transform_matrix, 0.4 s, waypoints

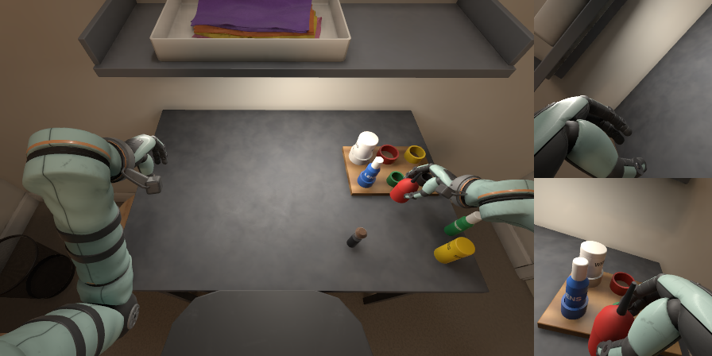R 424 -350 101, 13 42 -90, 95 -31 -1, 34, tips 13 13 104, 18 60 105, 3 59 105. L 396 213 220, 7 0 -100, -100 1 -7, 29, tips 13 -19 104, 18 -60 105, 3 -60 105. Base. Head 0 52. Camera 125 -1 625, 53 0 -85, 0 -100 0
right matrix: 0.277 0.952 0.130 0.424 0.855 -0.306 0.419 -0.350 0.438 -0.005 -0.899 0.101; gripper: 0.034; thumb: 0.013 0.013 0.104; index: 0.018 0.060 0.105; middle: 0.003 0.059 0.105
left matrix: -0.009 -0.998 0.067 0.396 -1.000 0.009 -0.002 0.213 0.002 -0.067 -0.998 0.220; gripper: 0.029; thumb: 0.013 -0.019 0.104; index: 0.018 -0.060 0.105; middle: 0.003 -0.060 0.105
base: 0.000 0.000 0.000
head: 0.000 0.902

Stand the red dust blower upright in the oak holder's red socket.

right matrix: 0.145 0.944 0.297 0.540 0.887 -0.257 0.383 -0.368 0.437 0.208 -0.875 0.110; gripper: 0.019; thumb: 0.014 0.031 0.101; index: 0.018 0.049 0.103; middle: 0.003 0.053 0.103
left matrix: -0.010 -0.998 0.067 0.395 -1.000 0.009 -0.003 0.213 0.002 -0.067 -0.998 0.220
